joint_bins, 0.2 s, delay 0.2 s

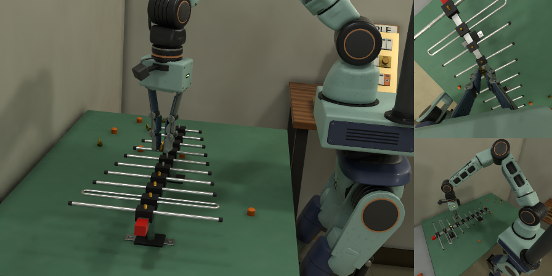R joints 2 44 51 99 -41 58 -10, 449 282 188, 0 -1 -100, 97 -26 0, 14. Torso joints 398. Base. Camera 274 1578 658, 6 -94 -33, -99 -9 8

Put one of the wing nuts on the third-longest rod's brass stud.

118 134 125 118 127 131 131 0 128 128 128 128
